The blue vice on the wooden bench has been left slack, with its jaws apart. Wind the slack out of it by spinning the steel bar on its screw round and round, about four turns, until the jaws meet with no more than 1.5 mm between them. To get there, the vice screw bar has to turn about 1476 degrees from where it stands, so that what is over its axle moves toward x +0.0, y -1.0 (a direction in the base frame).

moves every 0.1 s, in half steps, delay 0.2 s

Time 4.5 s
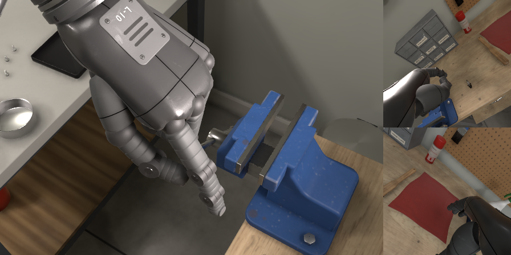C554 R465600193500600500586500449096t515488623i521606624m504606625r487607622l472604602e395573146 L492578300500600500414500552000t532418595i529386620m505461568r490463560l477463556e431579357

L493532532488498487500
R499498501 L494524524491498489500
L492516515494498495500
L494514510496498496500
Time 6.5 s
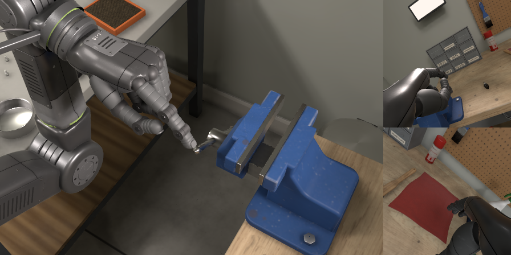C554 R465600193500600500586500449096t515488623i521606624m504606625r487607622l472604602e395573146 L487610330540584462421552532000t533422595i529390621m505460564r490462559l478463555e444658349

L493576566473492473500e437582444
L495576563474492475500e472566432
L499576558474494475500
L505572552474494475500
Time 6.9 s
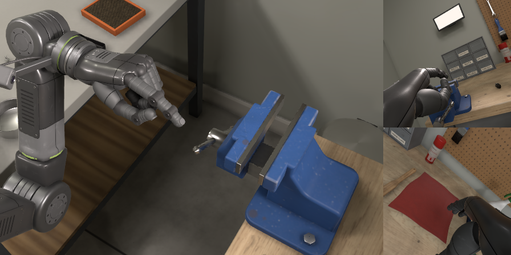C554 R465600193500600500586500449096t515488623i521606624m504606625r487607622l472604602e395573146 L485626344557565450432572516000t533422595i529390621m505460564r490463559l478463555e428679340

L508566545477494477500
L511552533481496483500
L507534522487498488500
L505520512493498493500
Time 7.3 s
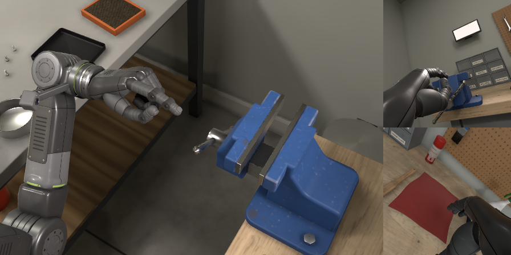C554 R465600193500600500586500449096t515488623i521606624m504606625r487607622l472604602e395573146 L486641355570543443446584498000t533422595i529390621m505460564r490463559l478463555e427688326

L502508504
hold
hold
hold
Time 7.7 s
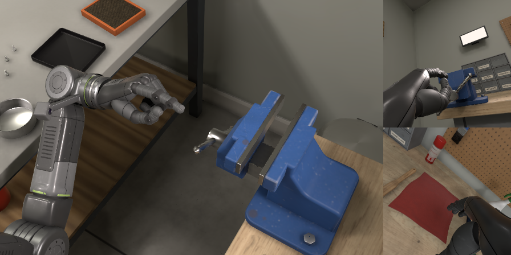C554 R465600193500600500586500449096t515488623i521606624m504606625r487607622l472604602e395573146 L488646359573535441452587492000t533422595i529390621m505460564r490463559l478463555e428689323

hold
L497494497
hold
hold
hold
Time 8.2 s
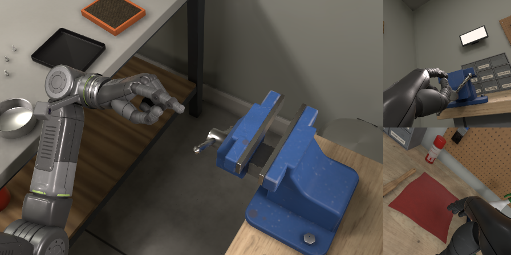C554 R465600193500600500586500449096t515488623i521606624m504606625r487607622l472604602e395573146 L488646359573535441451587492000t533422595i529390621m505460564r490463559l478463555e428689323

L525490474
L554484451
L559484445
L547492450
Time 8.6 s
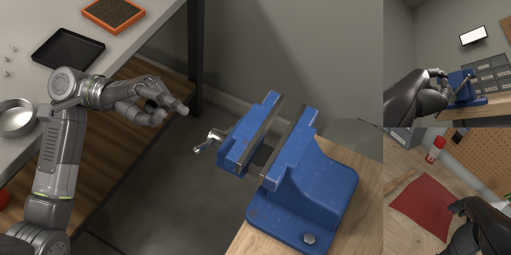C554 R465600193500600500586500449096t515488623i521606624m504606625r487607622l472604602e395573146 L491645356573535441452587492000t533422595i529390621m505460564r490463559l478463555e429689322

L520504453e510510461
L497518455
L482546454
L478574459
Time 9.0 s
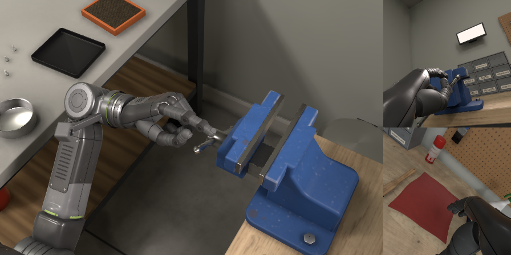C554 R465600193500600500586500449096t515488623i521606624m504606625r487607622l472604602e395573146 L499645345573535441451587492000t533422595i529390621m505460564r490463559l478463555e433690315

L487594478
L503602505i501506503e482510476
L525592538i499508504e504496514
L539572564i496508504
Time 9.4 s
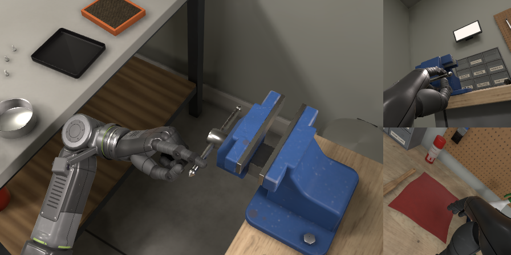C554 R465600193500600500586500449096t515488623i521606624m504606625r487607622l472604602e395573146 L497660339573535441452587492000t533422595i531381617m505460564r490463559l478463555e427695303

L550540582i495510504
L556506590i492509504
L553468587i491509504
R499498499 L544436574i491506503
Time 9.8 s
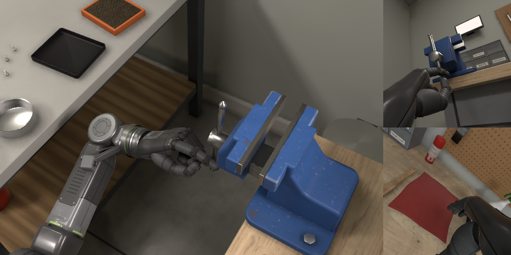C554 R465600193500600500586500449096t515488623i521606624m504606625r487607622l472604602e395573146 L505672352573534441453588493000t533422595i535390620m505460564r490463559l478463555e430693310

L530408545i493502501
L514394518i495498500
L493394483i497494498e517488505
R498500496 L476402455i499490497
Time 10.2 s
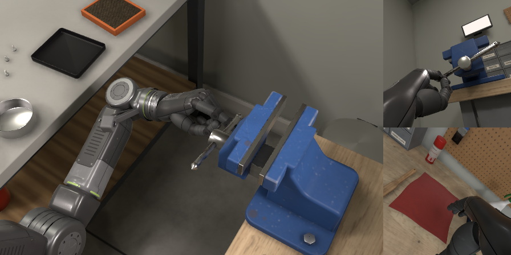C554 R465600193500600500586500449096t515488623i521606624m504606625r487607622l472604602e395573146 L512659365573535441452587492000t533422595i526405626m505460564r490463559l478463555e436684326

L460426430i501487497
L449456412501500499500
L446494407i504488497
L449526412i507489496
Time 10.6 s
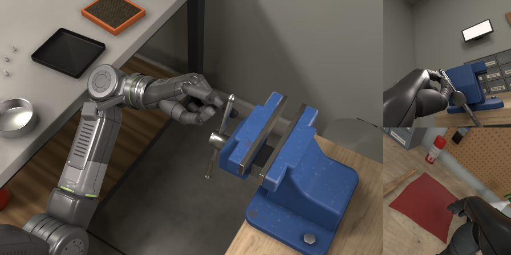C554 R465600193500600500586500449096t515488623i521606624m504606625r487607622l472604602e395573146 L507643355573535442451587491000t533422595i520400625m505460564r490463559l478463555e437685323

L459560432i508494497e466536424
L473584455i508497498e468526434
L493598486i507500500e475516459
L511600515i507504502e485506492
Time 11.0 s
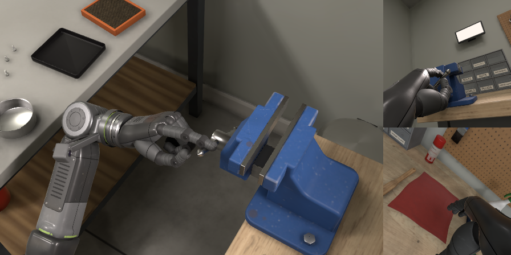C554 R465600193500600500586500449096t515488623i521606624m504606625r487607622l472604602e395573146 L499651339574535442452587491000t533422595i524381617m505460564r490463559l478463555e430694307

L528586546i505507504e505494528
L542566570i500510505
R500498500 L552532586i496510506
L555498592i492510506
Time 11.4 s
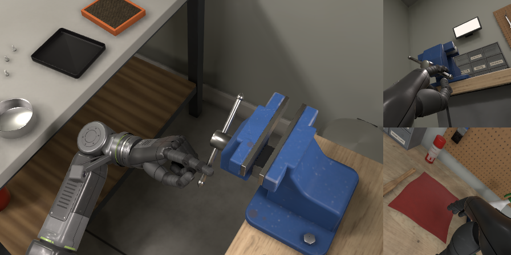C554 R465600193500600500586500449096t515488623i521606624m504606625r487607622l472604602e395573146 L502669344573534441453588493000t533422595i540379615m505460564r490463559l478463555e428695304

L550458585i490508504
L542428567i489507503
L525402538i491501501
L508390509i493498500
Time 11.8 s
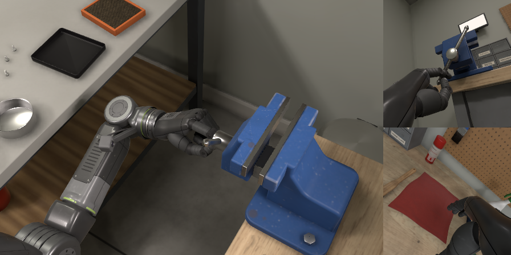C554 R465600193500600500586500449096t515488623i521606624m504606625r487607622l472604602e395573146 L512667360573535441453588493000t533422595i536397623m505460564r490463559l478463555e434688320

L487394475i494494499e514494499
R497498497 L471406448i496491497
R497498497 L457434425i500485496
L448464411i500484496
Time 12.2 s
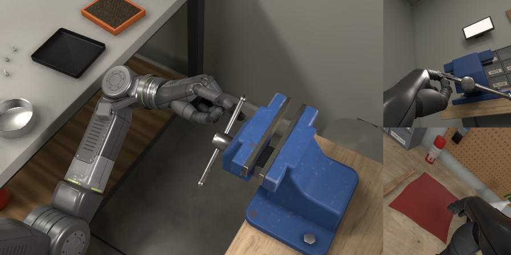C554 R465600193500600500586500449096t515488623i521606624m504606625r487607622l472604602e395573146 L512648361573535442452587492000t533422595i524405625m505460564r490463559l478463555e438683326

L446504410i502490497
L451538417i504493497
L464570438i506497499e463532424
L478590462i508499500e468524437
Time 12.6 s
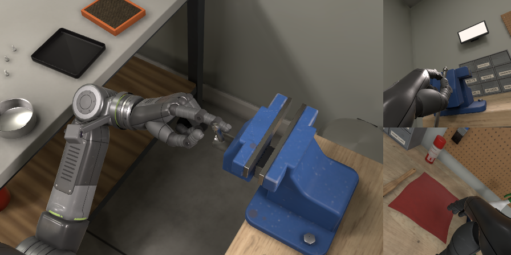C554 R465600193500600500586500449096t515488623i521606624m504606625r487607622l472604602e395573146 L503645344574535442451587491000t533422595i519387620m505460564r490463559l478463555e434690314

L497600495i507504502e478512467
L516598525i505508505e492502503
R500498500 L533580553i504512506e509490538
L546556575i500513507e524480564
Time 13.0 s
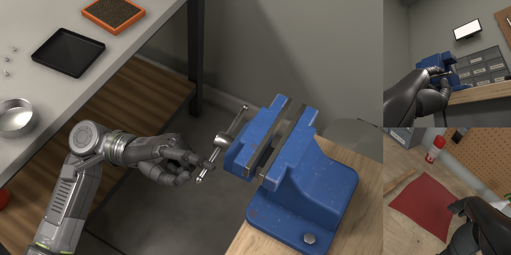C554 R465600193500600500586500449096t515488623i521606624m504606625r487607622l472604602e395573146 L500663338574534442452588491000t533422595i530376614m505460564r490463559l478463555e427696301

L553522587i498515507
L555488589i494511505
L549450578i492510504
L538420560i491504502
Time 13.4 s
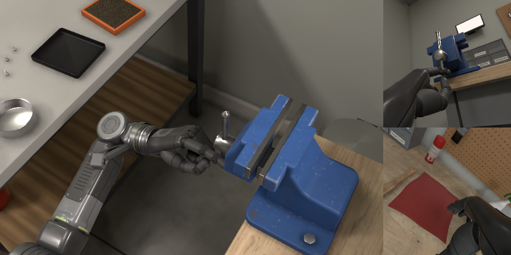C554 R465600193500600500586500449096t515488623i521606624m504606625r487607622l472604602e395573146 L509671353573534441453588493000t533422595i540390620m505460564r490463559l478463555e431692312

L519398530i492500501
L503390500i494496500
L482398466i496491498
L467414441i497487497
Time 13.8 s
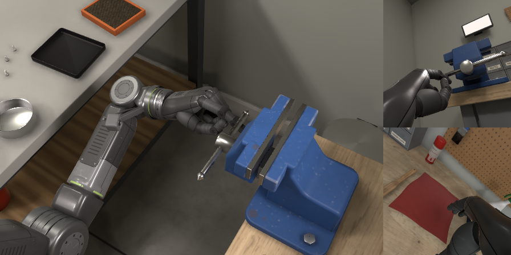C554 R465600193500600500586500449096t515488623i521606624m504606625r487607622l472604602e395573146 L515656363573535441452587493000t533422595i529406626m505460564r490463559l478463555e437684326

R497500497 L454442419i499485496e490528454
L448474408i500485496e481536437
L446512410i502489496e470540425
L453546421i505493497
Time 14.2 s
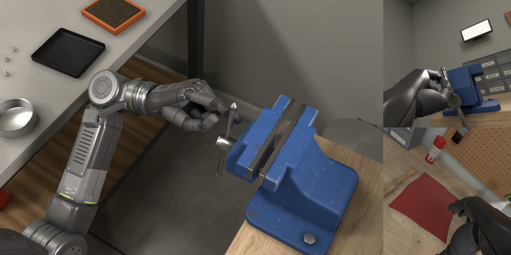C554 R465600193500600500586500449096t515488623i521606624m504606625r487607622l472604602e395573146 L508643351573535442451587491000t533422595i520397624m505460564r490463559l478463555e437686321

L467576444i507496498
L483594471i508499500
L503600505i507503502
R499498499 L519596533i506506503
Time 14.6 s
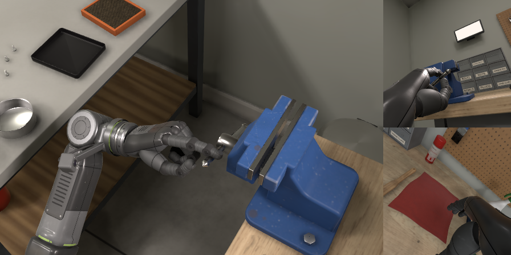C554 R465600193500600500586500449096t515488623i521606624m504606625r487607622l472604602e395573146 L501654337574535442452587491000t533422595i524379616m505460564r490463559l478463555e429694304

L538574560i503509505e520486544
L550548579i499510506e535474569
L555510589i495511506e541462584
L554476590i491509505e541454587
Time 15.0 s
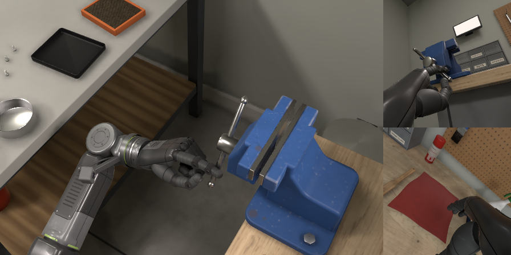C554 R464600192500600500586500449096t515488623i521606624m504606625r487607622l472604602e395573146 L506671344573534441453588493000t533422595i539380616m505460564r490463559l478463555e428695305

L546440575i489510504
L534414555i489505502
R497498497 L514396520i492501501
L496390489i494499500
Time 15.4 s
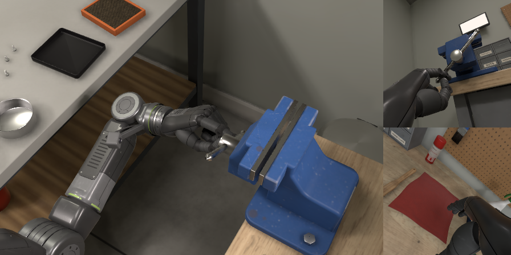C554 R465600193500600500586500449096t515488623i521606624m504606625r487607622l472604602e395573146 L515665361573535441453588493000t533422595i533400624m505460564r490463559l478463555e436686321

L478400459i496494498
L462420434i500486497
R497498497 L451452414i501484496
L446484407i502487497e475538435
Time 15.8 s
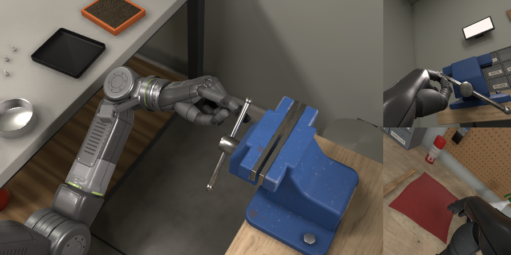C554 R465600193500600500586500449096t515488623i521606624m504606625r487607622l472604602e395573146 L514646358573535442451587492000t533422595i522407625m505460564r490463559l478463555e438684325

L449524412i504490497e468540424
L457552428i506493498
L472560454i507498499
L486552480i507501501
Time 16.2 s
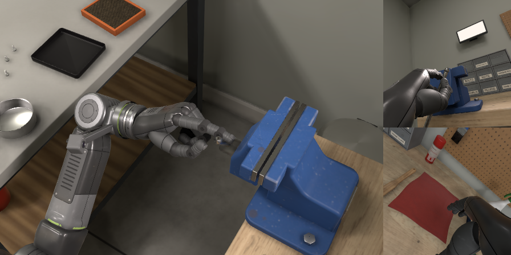C554 R465600193500600500586500449096t515488623i521606624m504606625r487607622l472604602e395573146 L504647340574535442451587491000t533422595i520385619m505460564r490463559l478463555e433691311

L496532496i506502501
R499498499 Li506503501
L499500499i506504502
Li503505502
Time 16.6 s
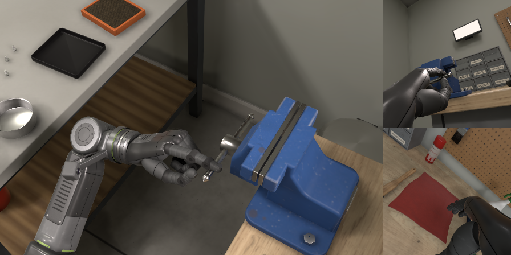C554 R465600193500600500586500449096t515488623i521606624m504606625r487607622l472604602e395573146 L502656336573535442452587492000t533422595i529382618m505460564r490463559l478463555e428695303

L494496500i501506502
L474494514i500507503
L448492531i499508503
R497498500 L425492546i499508503e474502533
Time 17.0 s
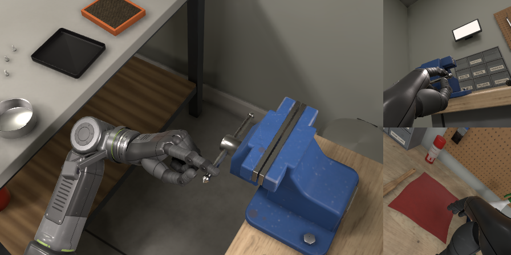C554 R465600193500600500586500449096t515488623i521606624m504606625r487607622l472604602e395573146 L501655336573535441452587492000t533422595i533386619m505460564r490463559l478463555e428695303

L415494550i496502501e470500537
L423496544i496498500e470498534
L444498533i497497499
R499500499 L468498518
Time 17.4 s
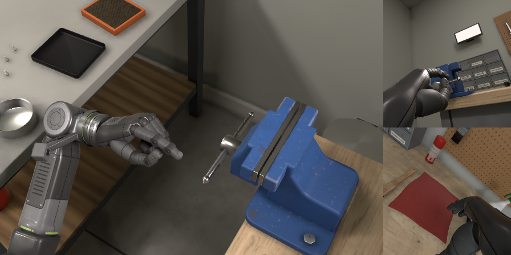C554 R465600193500600500586500449096t515488623i521606624m504606625r487607622l472604602e395573146 L486655346573535442452587492000t533422595i531392622m505460564r490463559l478463555e422696309

hold
hold
hold
hold
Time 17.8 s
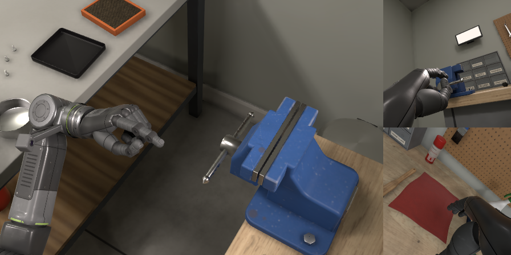C554 R465600193500600500586500449096t515488623i521606624m504606625r487607622l472604602e395573146 L480655349573535441452587492000t533422595i529390621m505460564r490463559l478463555e418695312

hold
hold
hold
hold
